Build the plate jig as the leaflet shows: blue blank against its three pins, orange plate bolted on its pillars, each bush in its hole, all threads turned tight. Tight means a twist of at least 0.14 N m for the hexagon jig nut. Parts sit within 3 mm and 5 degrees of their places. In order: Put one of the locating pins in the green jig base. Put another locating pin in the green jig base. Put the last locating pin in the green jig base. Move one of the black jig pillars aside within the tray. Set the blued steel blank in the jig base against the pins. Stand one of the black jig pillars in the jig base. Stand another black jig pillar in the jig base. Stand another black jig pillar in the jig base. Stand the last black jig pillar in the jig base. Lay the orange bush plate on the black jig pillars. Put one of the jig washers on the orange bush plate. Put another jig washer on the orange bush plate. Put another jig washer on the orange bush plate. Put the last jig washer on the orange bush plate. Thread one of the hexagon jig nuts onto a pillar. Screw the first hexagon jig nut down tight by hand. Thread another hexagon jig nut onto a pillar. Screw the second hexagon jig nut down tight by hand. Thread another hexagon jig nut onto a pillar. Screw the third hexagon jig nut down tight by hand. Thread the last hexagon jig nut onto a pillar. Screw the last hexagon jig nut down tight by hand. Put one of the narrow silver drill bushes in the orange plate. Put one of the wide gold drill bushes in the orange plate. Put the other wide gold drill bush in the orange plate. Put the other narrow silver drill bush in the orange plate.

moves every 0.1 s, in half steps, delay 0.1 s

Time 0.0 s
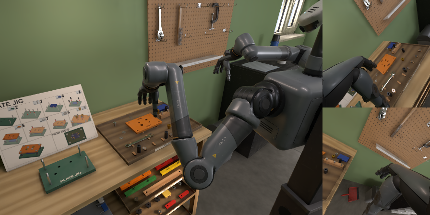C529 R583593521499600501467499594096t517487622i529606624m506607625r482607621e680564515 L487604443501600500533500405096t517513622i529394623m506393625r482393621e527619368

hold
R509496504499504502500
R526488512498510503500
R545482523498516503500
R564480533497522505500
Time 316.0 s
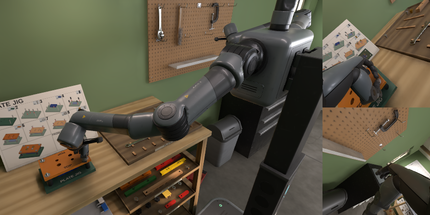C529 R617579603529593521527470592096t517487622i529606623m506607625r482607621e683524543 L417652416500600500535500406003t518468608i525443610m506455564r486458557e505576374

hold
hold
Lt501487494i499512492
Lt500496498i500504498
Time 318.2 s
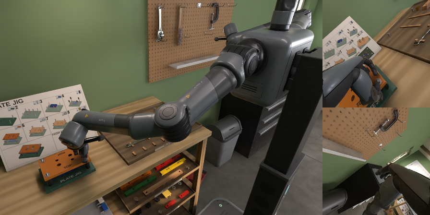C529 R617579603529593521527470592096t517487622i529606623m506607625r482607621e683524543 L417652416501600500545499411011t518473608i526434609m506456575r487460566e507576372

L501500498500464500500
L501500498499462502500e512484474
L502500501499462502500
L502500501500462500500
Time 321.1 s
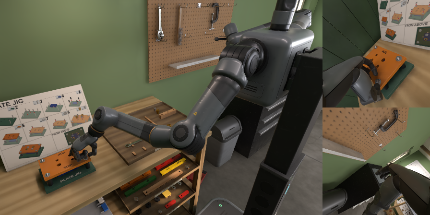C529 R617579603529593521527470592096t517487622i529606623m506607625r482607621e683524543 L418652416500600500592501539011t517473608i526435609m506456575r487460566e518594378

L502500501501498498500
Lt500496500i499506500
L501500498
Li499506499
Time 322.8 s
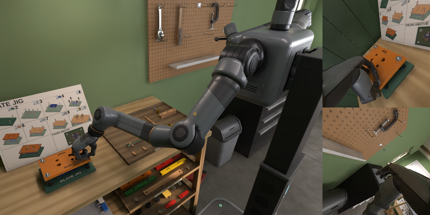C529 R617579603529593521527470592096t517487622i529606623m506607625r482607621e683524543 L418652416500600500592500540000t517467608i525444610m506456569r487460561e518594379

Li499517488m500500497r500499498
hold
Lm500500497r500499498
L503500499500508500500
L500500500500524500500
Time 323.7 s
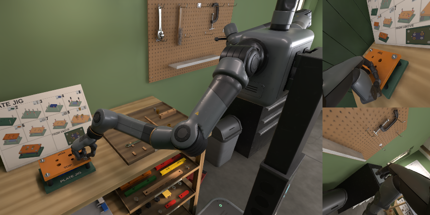C529 R617579603529593521527470592096t517487622i529606623m506607625r482607621e683524543 L418652416500600500598500519001t518467608i525444610m506455564r486457556e519591374

hold
hold
hold
hold
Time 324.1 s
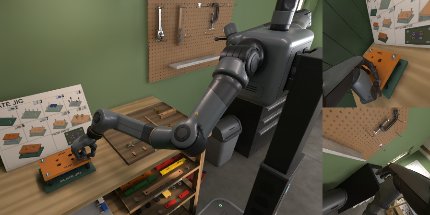C529 R617579603529593521527470592096t517487622i529606623m506607625r482607621e683524543 L418652416500600500598500522001t517467608i525444610m506455564r486457556e519591374

L500500500500512500500
L500500500500520500500
L500500500500524500500
L500500500500522500500
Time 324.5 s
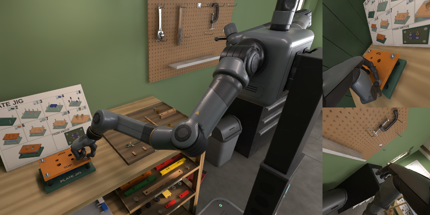C529 R617579603529593521527470592096t517487622i529606623m506607625r482607621e683524543 L418652416500600500599500515001t518467608i525444610m506455564r486457556e519591373

L500500500500514500500
L500500500500506500500
hold
hold
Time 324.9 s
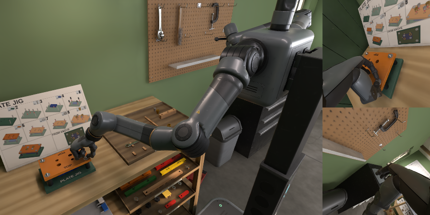C529 R617579603529593521527470592096t517487622i529606623m506607625r482607621e683524543 L418652416500600500600500505002t518467609i525444611m506455564r486457556e519589371

Lt500490495i499510494
Lt500499500i500501500
Lt500501500i500499500
Lt500502500i500498500
Lt500503500i500497500
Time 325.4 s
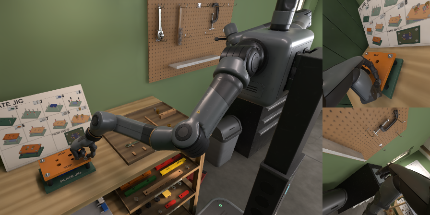C529 R617579603529593521527470592096t517487622i529606623m506607625r482607621e683524543 L418652416500600500600500504002t518468609i525444611m506455564r486457556e519589371

Lt500505499i501493499m500501503r500501503
Lt500506500i501492498m500501507r500502506
Lt499503500m500501507r500503507
Lt499500500m500500506r500502506
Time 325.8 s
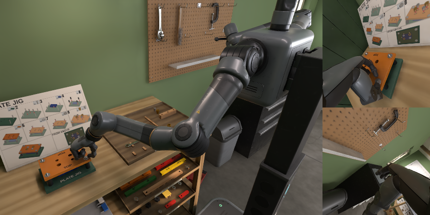C529 R617579603529593521527470592096t517487622i529606623m506607625r482607621e683524543 L418652416500600500600500504010t518473608i525437610m506456567r487458559e519589371

Lm500500504r500501504
Li500501500m500500503r500500503
Li500501500
hold
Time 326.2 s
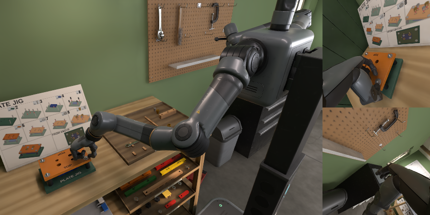C529 R617579603529593521527470592096t517487622i529606623m506607625r482607621e683524543 L418652416500600500600500504011t517473608i526435609m506457574r487460567e519589371

hold
L500488500t500499499i500501500
L502474501t501496499i500503499m500500499r500500499
L510462507t500500499i500501500m500500501r500499500
L522458514500504500500t500497499i500503499m500500499r500500499
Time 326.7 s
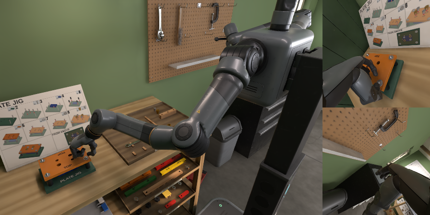C529 R617579603529593521527470592096t517487622i529606623m506607625r482607621e683524543 L418648416500600500600500504008t518471607i525437608m506457574r487460566e519588370

L540468527500516500500t500500501i500500501m500500501r500500501
L553480536500528500500t500499500i500501500m500499500r500501500
L560492543500534500500t500501501i500499501m500500501r500500501
L560498543500536500500e517480471
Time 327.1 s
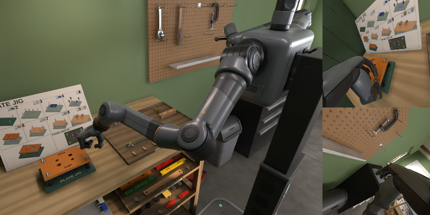C529 R617579603529593521527470592096t517487622i529606623m506607625r482607621e683524543 L427642422500600500600500490007t518470607i525438609m506456575r487460566e522586365

L560502543499536497500e513478473
L562504541499536497500
L562506541501536498500
L560506543501538498500
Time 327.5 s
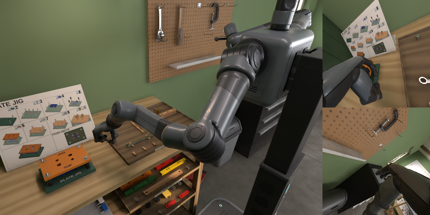C529 R617579603529593521527470592096t517487622i529606623m506607625r482607621e683524543 L441642431500600499593500464008t517471608i525437609m506456575r487460567e526582359

L560504543500536500500
L563504542500536500500
L563504542501536498500
L560506543501536498500
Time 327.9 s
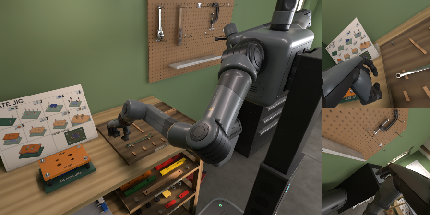C529 R617579603529593521527470592096t517487622i529606623m506607625r482607621e683524543 L454643440500600499580500440008t517471608i525437609m506456575r487460567e528579356

L560506543501536498500
L562506541501536498500e484476494
L562504541500536500500
L562504544500536500500
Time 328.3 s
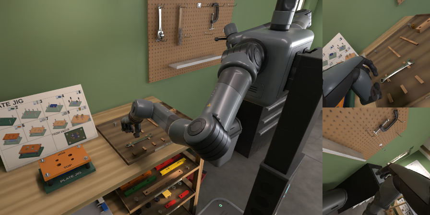C529 R617579603529593521527470592096t517487622i529606623m506607625r482607621e683524543 L467644449500600500562500421008t517471608i525437609m506456575r487460567e526575354

L560504543501536498500
L560504543501536498500
L562504541501536498500
L562504541501536498500
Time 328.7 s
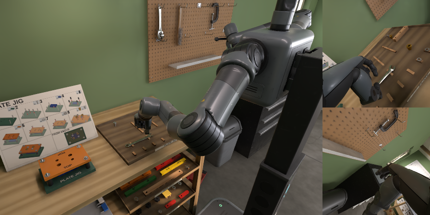C529 R617579603529593521527470592096t517487622i529606623m506607625r482607621e683524543 L481645458500600500539500408008t517471608i525437609m506456575r487460567e522572355

L562504541500536500500
L560504543500534500500
L560504543501534498500
L562504541501536498500
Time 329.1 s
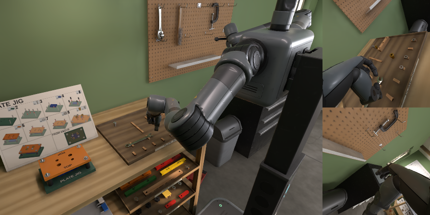C529 R617579603529593521527470592096t517487622i529606623m506607625r482607621e683524543 L494646467500600500513500401008t517471608i525437609m506456575r487460567e516571359

L562504541501536498500
L562504541500536500500
L562506541500536500500
L560508543501534498500
